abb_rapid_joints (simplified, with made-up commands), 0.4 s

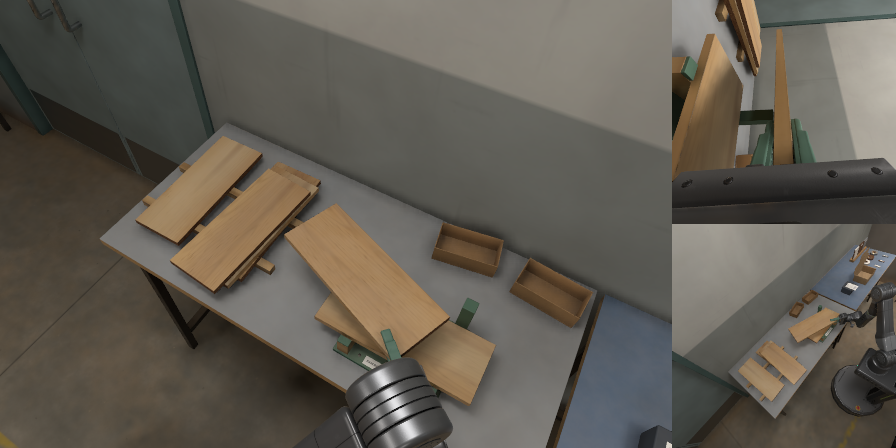R joints 35 50 117 -83 -87 101, 531 -74 193, 68 73 -2, -1 4 100, 16. Torso joints 471. Base. Camera 124 -196 1148, 51 31 -80, 52 -86 0
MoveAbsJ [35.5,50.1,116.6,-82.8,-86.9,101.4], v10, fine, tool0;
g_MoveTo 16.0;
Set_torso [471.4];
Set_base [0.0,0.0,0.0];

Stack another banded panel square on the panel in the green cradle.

MoveAbsJ [49.2,58.4,94.8,-106.9,-98.9,113.6], v300, fine, tool0;
g_MoveTo 0.3;
Set_base [0.0,0.1,0.0];
